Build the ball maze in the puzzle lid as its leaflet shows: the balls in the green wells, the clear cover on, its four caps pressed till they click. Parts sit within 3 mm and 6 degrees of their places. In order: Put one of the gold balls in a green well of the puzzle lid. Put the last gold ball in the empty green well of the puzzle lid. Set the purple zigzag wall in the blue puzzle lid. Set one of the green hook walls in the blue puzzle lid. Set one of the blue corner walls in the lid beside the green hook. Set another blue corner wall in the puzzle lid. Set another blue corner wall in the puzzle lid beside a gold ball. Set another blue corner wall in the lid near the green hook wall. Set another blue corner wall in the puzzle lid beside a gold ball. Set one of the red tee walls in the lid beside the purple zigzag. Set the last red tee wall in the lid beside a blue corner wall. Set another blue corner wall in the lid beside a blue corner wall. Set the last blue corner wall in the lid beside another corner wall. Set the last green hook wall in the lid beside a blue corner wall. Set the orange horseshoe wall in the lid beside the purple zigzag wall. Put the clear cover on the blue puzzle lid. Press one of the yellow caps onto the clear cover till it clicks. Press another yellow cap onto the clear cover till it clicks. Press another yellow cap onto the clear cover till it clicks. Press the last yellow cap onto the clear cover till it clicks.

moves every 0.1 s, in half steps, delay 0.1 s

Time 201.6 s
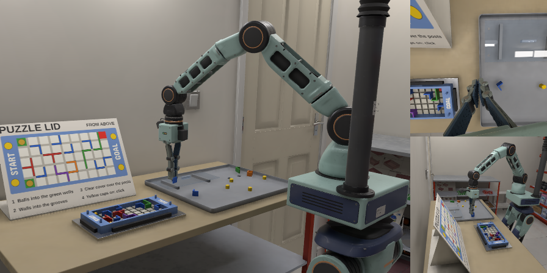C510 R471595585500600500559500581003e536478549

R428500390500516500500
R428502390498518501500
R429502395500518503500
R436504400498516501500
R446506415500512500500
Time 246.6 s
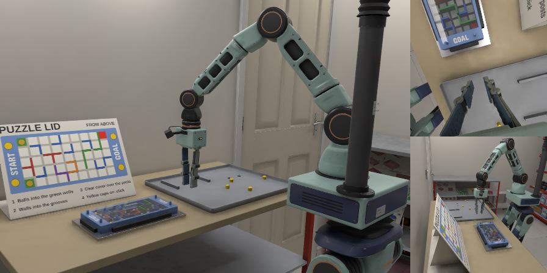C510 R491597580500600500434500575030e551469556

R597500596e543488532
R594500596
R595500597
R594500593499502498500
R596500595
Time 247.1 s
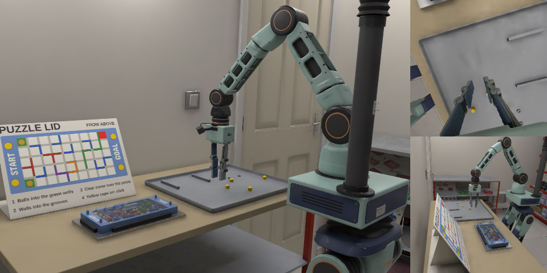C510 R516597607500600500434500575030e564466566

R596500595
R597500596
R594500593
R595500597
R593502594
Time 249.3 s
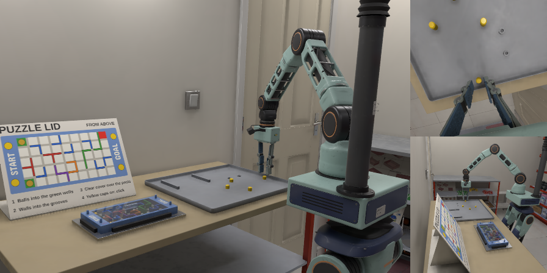C510 R565605656500600500435500576030e585479592

R499518498
R500516500
R500514500
R500510500
hold
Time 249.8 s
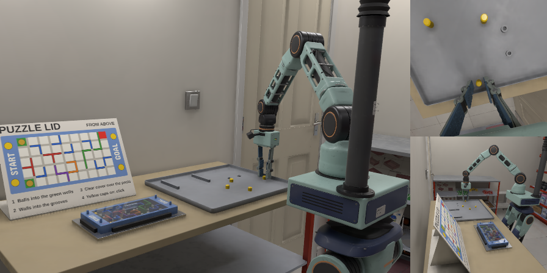C510 R565610656500600500435500576030e584481594

hold
R500500500500500500478
hold
hold
hold
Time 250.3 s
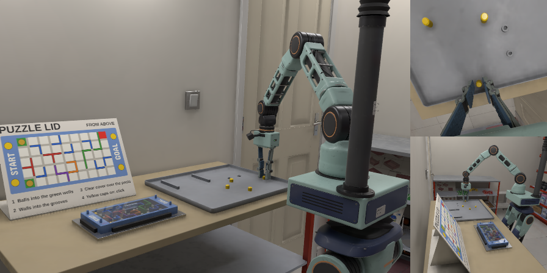C510 R565610656500600500435500576020e584481594

hold
hold
hold
hold
R500480500
R497458500
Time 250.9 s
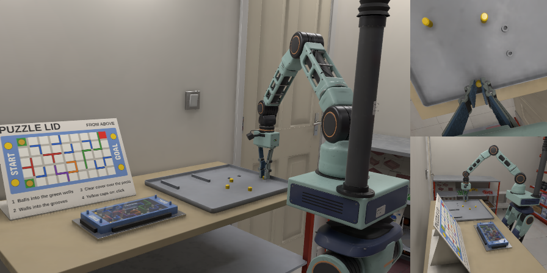C510 R565610656500600499435500576014e584481594

R489440491
R476436478
R458446462
R442462450500500500500
R426482434
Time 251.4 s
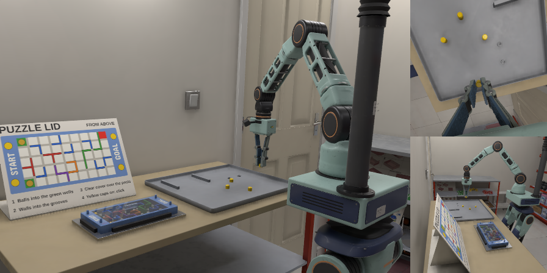C510 R558595650500600500435500576014e584473586

R414494423
R406500417
R404500414
R404500414
R404500414
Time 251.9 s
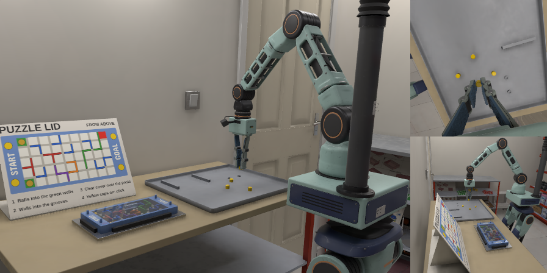C510 R534594628500600500435500576014e574467575

R404500414
R405500415
R405500415
R402500412500498500500e451506463
R402500412e448508463
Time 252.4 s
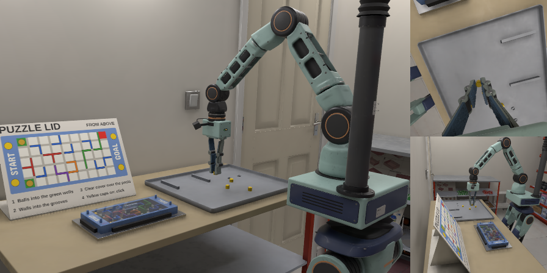C510 R508594604501600500435500576014e562466566

R402500412e450512466
R402500415500500503500
R402502412
R404500414
R406500414
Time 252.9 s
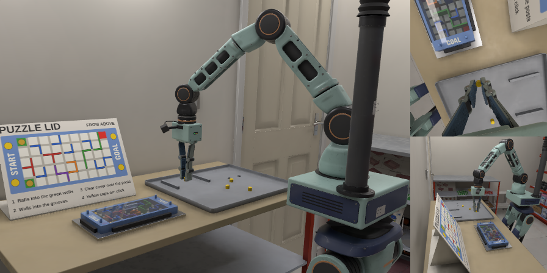C510 R482594580501600500434500575014e548470557

R414502423
R427506436500498503500
R447512453
R464516467
R480516483
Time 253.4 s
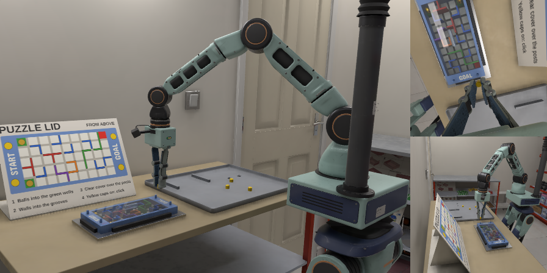C510 R463595563500600500434500575014e536478549

R490512495
R499510498500500500500
R500506500
R500504500
R500504500
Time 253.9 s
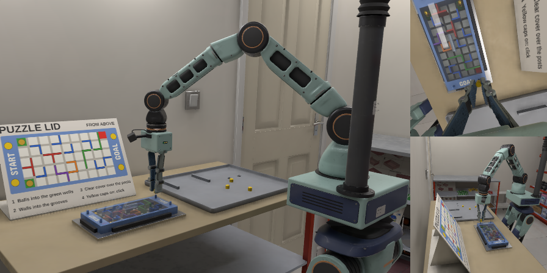C510 R461598561500600500434500575014e533481549

hold
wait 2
R498502501
R497506500
R497510500
R497512500
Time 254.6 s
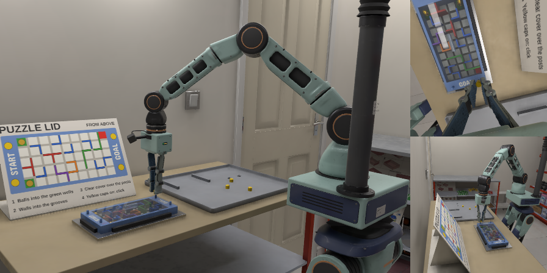C510 R461599561500600500434500575014e533481549

R500512500
R500512500
R500512500
R500512500
R500516500
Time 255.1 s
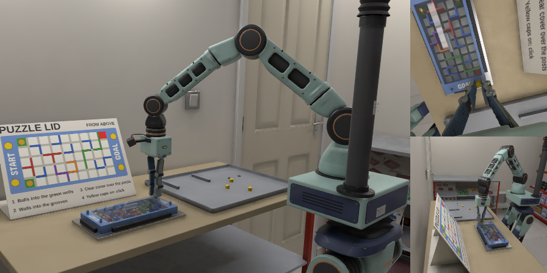C510 R460602561500600500434500575014e532483549

hold
R500512500
R500508500
R500502500
R500500500
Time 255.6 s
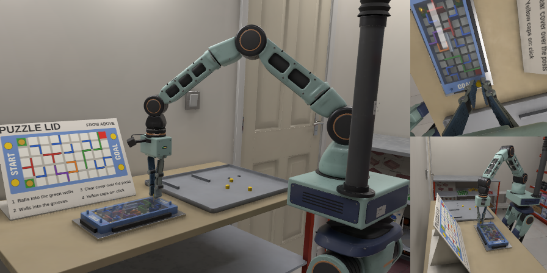C510 R460602561500600500434500575014e532483549

hold
hold
R500498500500500500510
hold
hold
hold
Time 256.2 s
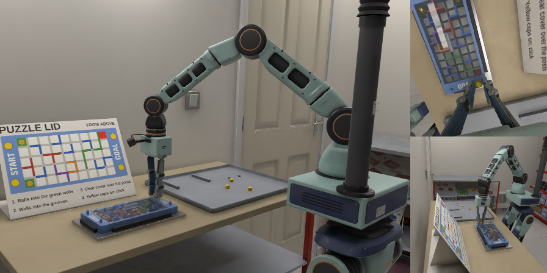C510 R461602561500600500434500575025e532483549

hold
hold
R500488500
R505476503500500500505
R528476518
R555486534
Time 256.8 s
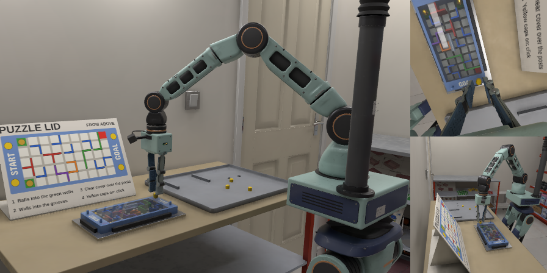C510 R462599562500600500434500575029e533481549

R581494552
R601496564
R616498572499502498500
R616500572e561464522
R615500571
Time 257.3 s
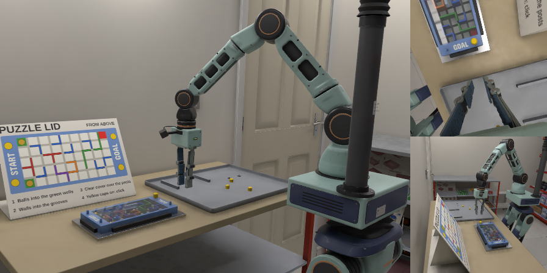C510 R487597578499600500434500575030e547470555

R615500571
R615500571
R616500572
R615500571
R613500569500502497500
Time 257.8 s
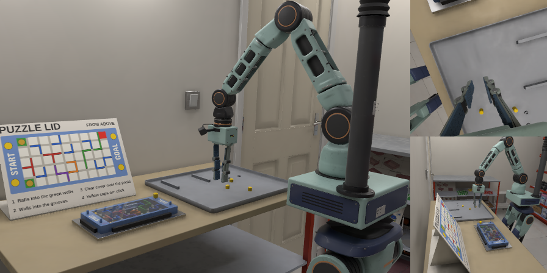C510 R518597598499600500434500575030e564463561

R605504566
R592510556
R565520540
R544528528
R523526515
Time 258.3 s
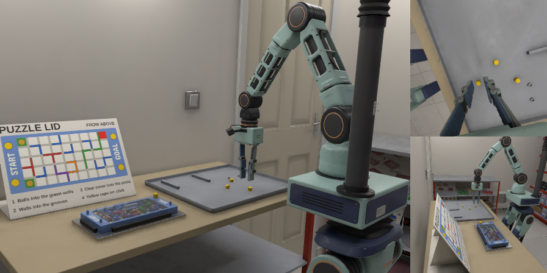C510 R542600612500600500435500576030e576462568

R510520505
R500512500500500500500
R497506500
hold
hold
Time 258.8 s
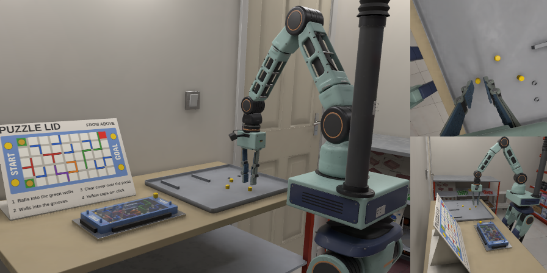C510 R544604614500600500435500576030e575464572

R500500500
hold
R502502499
R504508499
R504514499
R504518499
R504520499
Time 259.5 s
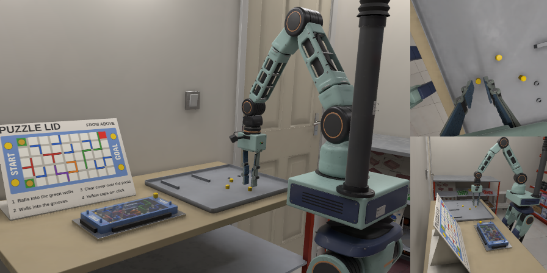C510 R545606614500600500435500576030e575465573

R502518499
R500514500
R500508500
R500504500
hold
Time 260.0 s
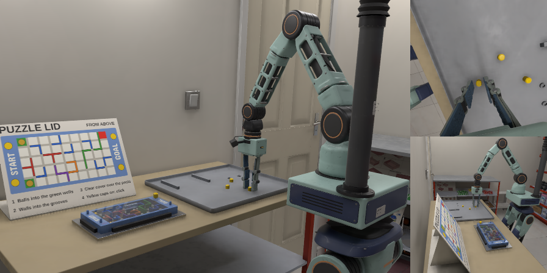C510 R545610614500600500435500576030e574467575

R500500500500500500478
hold
hold
hold
hold
hold
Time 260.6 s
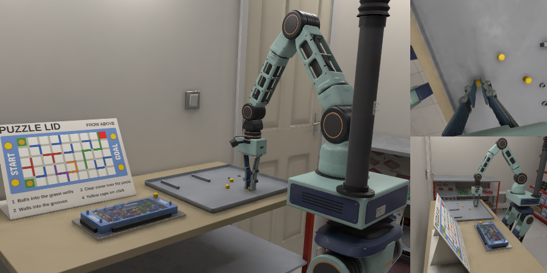C510 R545610614500600500435500576015e574467575

hold
hold
R499480498
R497460497
R491440489
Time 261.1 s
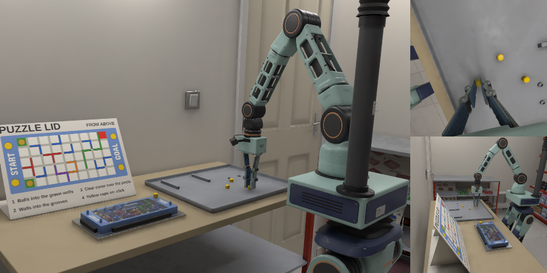C510 R545607614500600500435500576015e574466574

R478434480
R459446464
R442462447
R426482431
R413494419
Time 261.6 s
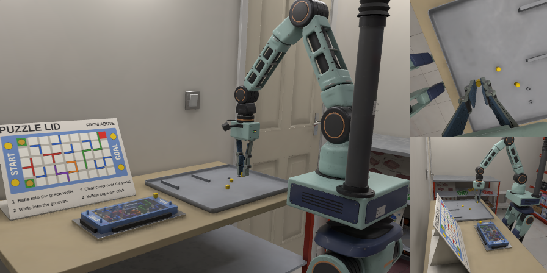C510 R535594604500600500435500576015e576459563

R408500416500498500500e454502468
R406502414
R405502413
R406500414
R405500413
